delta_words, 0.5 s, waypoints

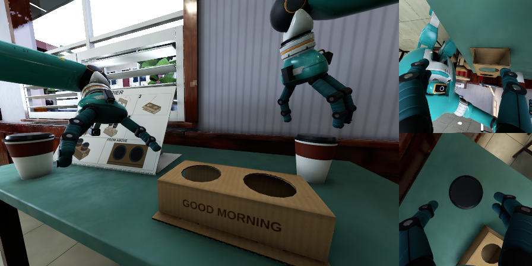R 268 9 324, 36 93 10, 27 0 -96, 104, tips 0 -61 145, 12 60 147, -12 59 147. L -148 64 243, 57 64 -52, 59 12 80, 126, tips 0 75 146, 12 -74 147, -12 -74 147. Base. Camera 168, 0 14 99, 100 0 0

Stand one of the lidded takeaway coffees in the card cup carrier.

R right 19 down 68 away 3 ccw 1 close 1t500500500i500500500m500500500 L right 0t500499500 B500500500
